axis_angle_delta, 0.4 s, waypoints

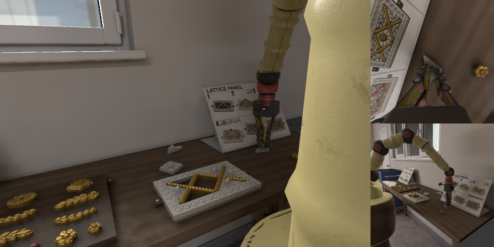R 582 -317 837, 1 0 -100, -87 -49 -1, 10. Base. Camera -51 256 1160, 91 -32 -27, -35 -94 -5

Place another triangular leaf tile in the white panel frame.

position: 0.0 0.2 2.0; rotation: -0.44 -0.90 0.03 0.1; gripper: 0.0
base: 0.0 0.0 0.0
